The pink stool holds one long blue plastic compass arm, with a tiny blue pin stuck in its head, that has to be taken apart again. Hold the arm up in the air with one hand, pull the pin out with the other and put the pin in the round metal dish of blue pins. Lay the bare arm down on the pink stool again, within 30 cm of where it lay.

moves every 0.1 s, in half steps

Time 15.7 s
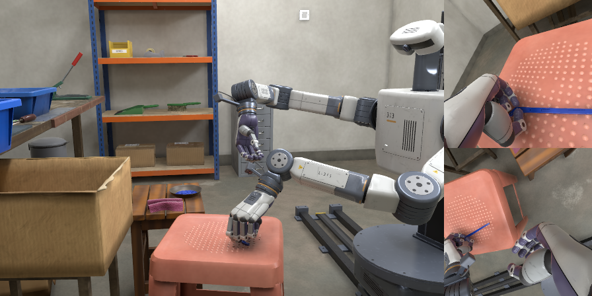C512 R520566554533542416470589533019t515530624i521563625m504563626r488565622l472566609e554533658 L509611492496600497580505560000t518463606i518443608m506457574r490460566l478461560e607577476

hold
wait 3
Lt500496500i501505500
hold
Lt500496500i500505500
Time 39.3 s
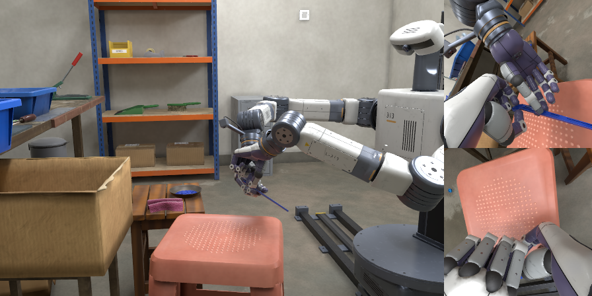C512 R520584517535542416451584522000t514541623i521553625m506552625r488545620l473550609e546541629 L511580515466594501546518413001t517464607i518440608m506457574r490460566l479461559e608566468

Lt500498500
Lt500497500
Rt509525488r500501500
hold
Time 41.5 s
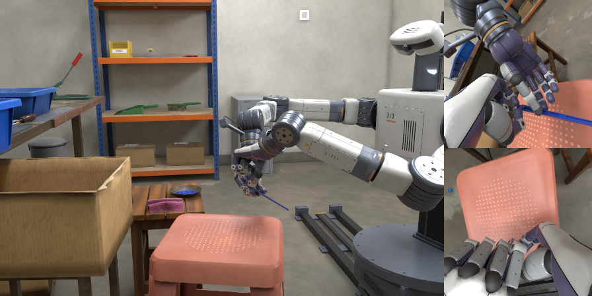C512 R519584517535542416451584522004t515538624i522557625m507555625r488548620l473553609e546541629 L511580515466594501546518413000t517461606i518441608m507456563r490459557l478459552e608566468

Rt500493501i500506500m498511500r500511501l500511500
Rm497505500r499506500
Rm498501500
hold
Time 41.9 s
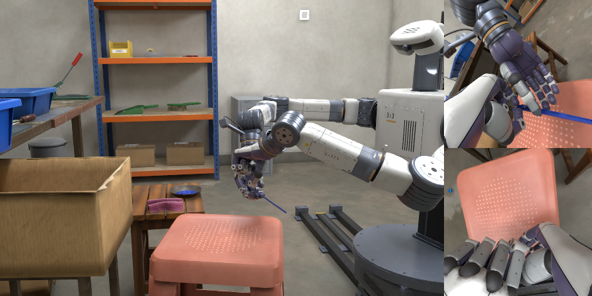C512 R519583517535542416451584522022t515529625i522565625m504566625r488564621l473567610e546541629 L511580515466594501546518413000t517461607i518442608m507455563r490458556l478458551e608566468

hold
L500500497506496498500
L500502494513492494500
L501504492520488493500
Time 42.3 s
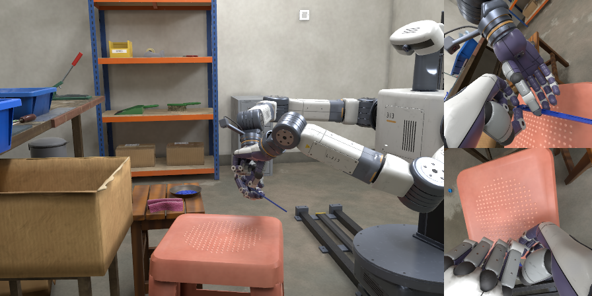C512 R519583517535542416451584522021t515529625i522565625m504565625r487565621l473567610e546541629 L511580515468595504548520415000t517461607i518442608m507455563r490458556l478458551e609567468

L501504492523486490500
L501504492526486488500
L499504490529484488500e512512492
L502508490529482488500
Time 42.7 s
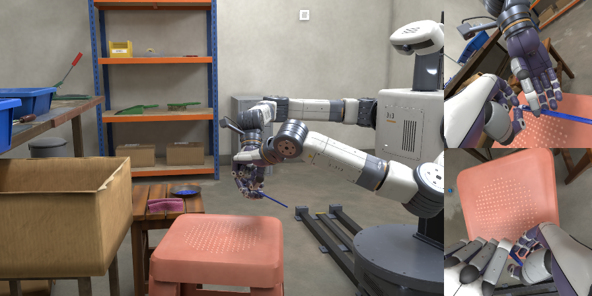C512 R519583517535542416451584522021t515529625i522565625m504565625r487565621l473567610e546541629 L512581514474595520560532427000t517461607i518442608m507455563r490458556l478458551e610570467

L502508487531482486500
L502506490532482488500
L502506490532482488500
L502506490531482486500
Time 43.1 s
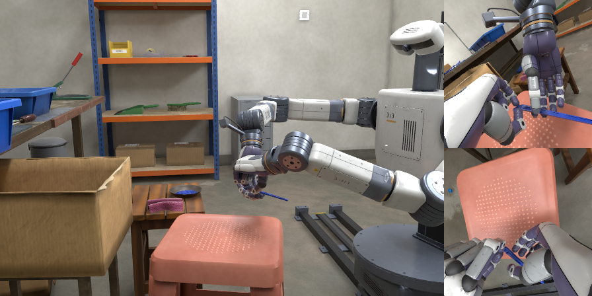C512 R519584517535542416451584522021t515529625i522565625m504565625r487565621l473567610e546541629 L512582512479590538571540443000t517461607i518442608m507455563r490458556l478458551e614574466

L502506490531484486500
L501508492529484488500
L502508493525486489500
L503506495520488490500
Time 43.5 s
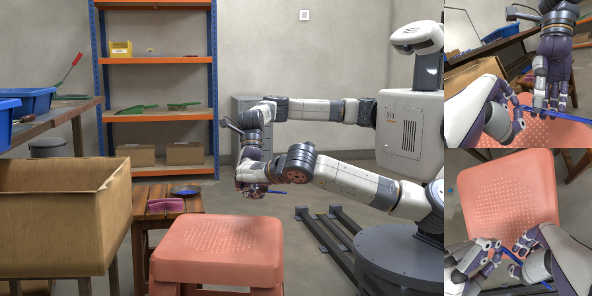C512 R519584517535542416451584522021t515529625i522565625m504565625r487565621l473567610e546541629 L513584511482583552580543459000t517461607i518442608m507455563r490458556l478458551e616579465

L502504496517490493500
L500502497512494495500
hold
hold
hold
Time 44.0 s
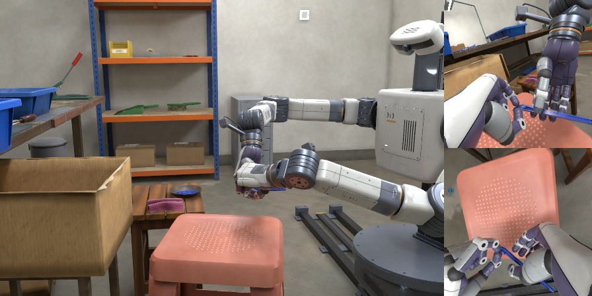C512 R519584517535542416451584522021t515529625i522565625m504565625r487565621l473567610e546541629 L513584511482580557583543465000t517461607i518442608m507455563r490458556l478458551e618581465

R498498501t500507500i499495500m500495500r500496500l500494500
hold
Rt500507500i500494500m500495500r500496500l500494500
Rt500506500i500494500m500495500r500496500l500494500
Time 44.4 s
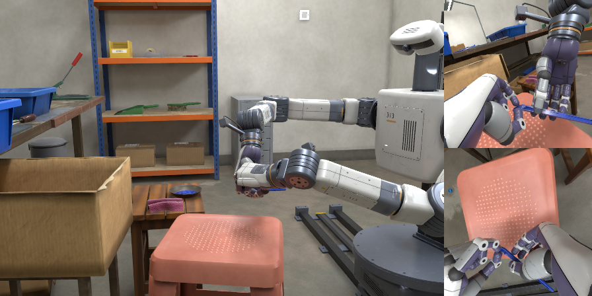C512 R519583517535542416451584522009t515536625i521560626m504560625r487561621l472560610e546541629 L513584511482580557583544464000t517461607i518442608m507455563r490458556l478458551e618581465

Rt500506500i500494500m500495500r500496500l500494500
Rt500506500i500494500m500495500r500496500l500494500
Rt500502500i500498500m500495500r500495500
Rt500502499i500499499m500495500
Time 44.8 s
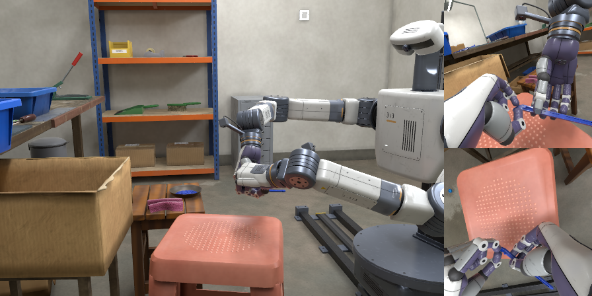C512 R519583517535542416451584522002t515538626i521556626m504554626r487555621l472554610e546541629 L513584511482580557583544464000t517461607i518442608m507455563r490458556l478458551e618581465

Rt501514495i499491497m500498499r500493500l500497499
Rt503526489i499486495m500496497
Rt504534483i499481492m500494495
Rm500493496r501495498
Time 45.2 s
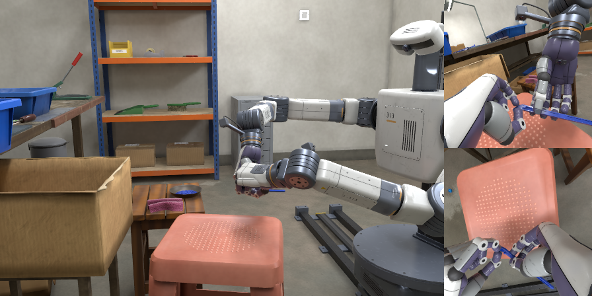C512 R519583517535542417451584522000t517541625i526555626m504554625r487552623l472551609e546541629 L513584511482580557583544465000t517461607i518442607m507455563r490458556l478458551e618580465

Rt503532484i496481491r502494497
R499498498r502493497 Lt501496498i501503498
Lt501500500i500500501
Lt500502500i500498500
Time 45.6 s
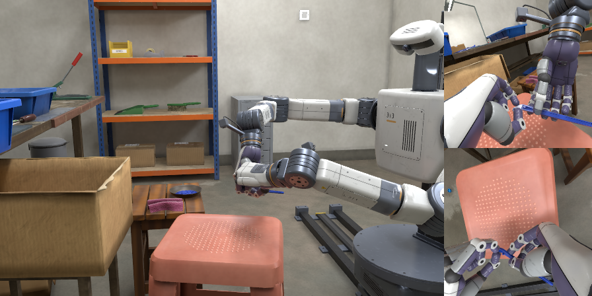C512 R519584518535542417451584522000t517540625i529553626m504553624r488552622l472551609e546541629 L513583511482580557583544465000t517461606i519441607m507455563r490458556l478458551e618580465

Ri491482491 Lt500505500i499496500
Li500496500
Lt500505500i500497500m500500501
Li500500501m500501505r500502503l500501501
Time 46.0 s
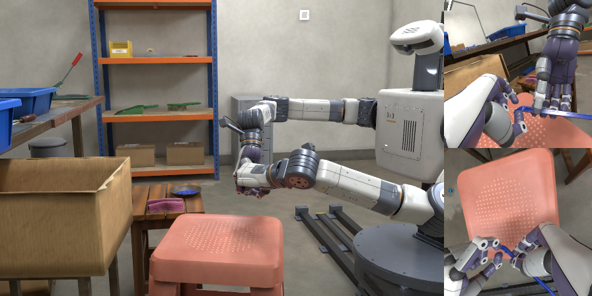C512 R519583517535542416451584522000t515541625i519556626m503553624r488549621l472551609e546541629 L513584511482580557583543464006t517467606i518437608m507455563r490458556l478458551e618581465

Li499501500m500502507r500502506l501502505
Lt500501500m500502508r500501505l500502504
Lm500500506r500500503l500500504
Lm500499504r500500502l500501504
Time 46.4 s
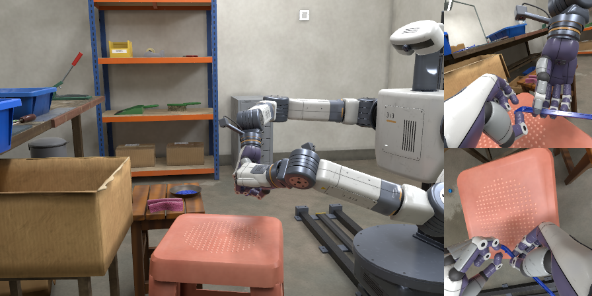C512 R519583517535542416451584522000t515541625i518556626m503553624r488548621l472551609e546541629 L513584511482580557583543464006t517468606i518438608m507457572r490460562l478460556e618581465

Lm500500502r500501503l501501504
Lm500500501r500500502
L501500502498498501500t500495500i500505500m500500501r500500503
L503498503493498504500t501496498i501504498r500499501
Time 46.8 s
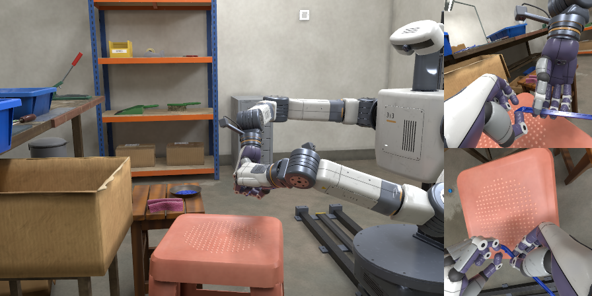C512 R519583517535542416451584522000t515541625i518556626m503553624r488548621l472551609e546541629 L513584511481581556583544465002t517466606i518440608m507457574r490460565l479461559e618581465

L505498506490496506500t500496500i500504500r500500501
L507496505484494509500t501497498i501504498m500500499r500500499l500500499
L508498506481494509500t500499501i500501501m499500500r500500501l500500501
L507496508481496509500t501498499i501504499m500500499r500499500l500500499
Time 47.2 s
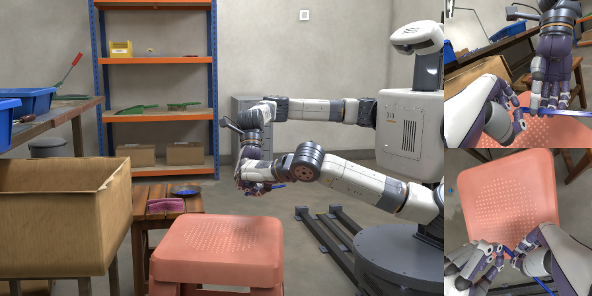C512 R519583517535542416451584522000t515541625i518556626m503553624r488548621l472551609e546541629 L514583512475585546582544462000t518462605i519443607m506457574r490460566l479461559e620580463

L507496508484496509500t500501501i500499501m500500501r500500501l500500501
Rt502531485r500498499 Lt500498499i500503499m500500499r500500499l500500499
Lt499501501i499498501m500500501r500500501l500500501
hold
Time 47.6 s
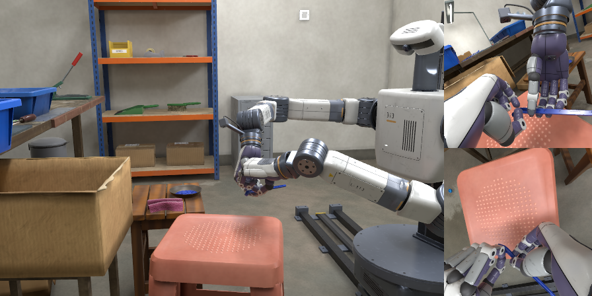C512 R519583517535542416451584522000t515541625i518556626m503553624r488549621l472551609e546541629 L515583512472587541581545461000t518462606i519444607m506457574r490460566l478461560e621580462

hold
hold
L498502504499500498500
L497506505497500497500
L497506505497502497500
